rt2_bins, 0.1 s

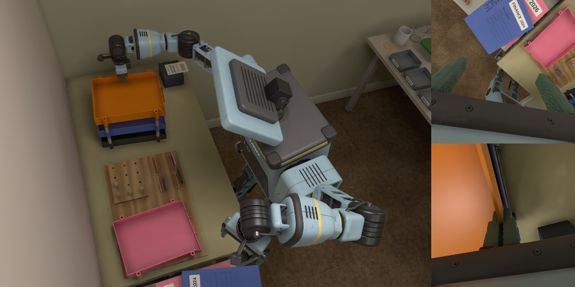R 412 -660 208, -2 2 -100, -20 -98 -1, 4. L 358 372 569, 1 -1 -100, 45 -89 1, 110. Base. Camera 649 628 1611, -29 -47 -83, -91 42 8

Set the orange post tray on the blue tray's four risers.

0 128 128 124 128 128 128 255 128 128 128 128 128 128 0 128 128 128
